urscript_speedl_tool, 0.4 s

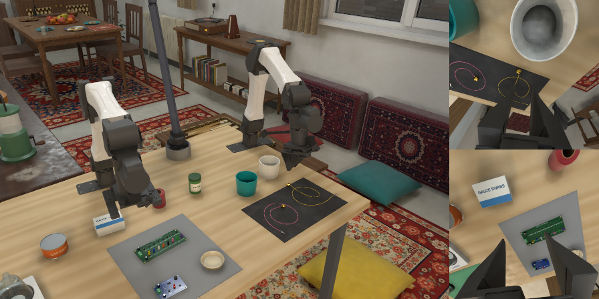R -251 614 780, 1 100 3, 89 -2 45, 75. L 228 655 1063, 15 97 -18, 66 3 75, 32. Camera 731, 0 49 87, 100 0 0

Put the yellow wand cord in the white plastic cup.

speedl(in_tool([0.000, 0.000, 0.000, 0.00, 0.00, 0.00]), a=5) # right
rq_move(0) # right
speedl(in_tool([0.010, -0.040, 0.052, -0.02, -0.02, -0.04]), a=5) # left
rq_move(146) # left
